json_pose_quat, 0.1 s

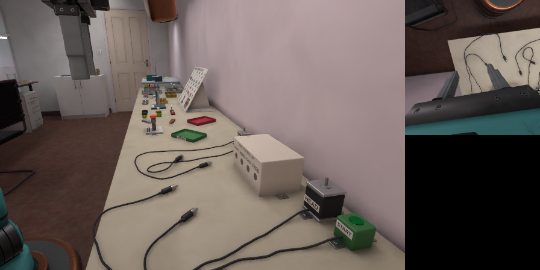R 490 -435 355, 1 1 -100, 0 100 1, 63. Camera 544 -815 369, 29 90 -32, 95 -31 -1
{"arm": {"position": [0.490, -0.435, 0.355], "rotation": [0.003, -0.002, 1.000, 0.003], "gripper": 0.063}}

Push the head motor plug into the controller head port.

{"arm": {"position": [0.499, -0.433, 0.331], "rotation": [0.034, -0.024, 0.999, 0.009], "gripper": 0.030}}
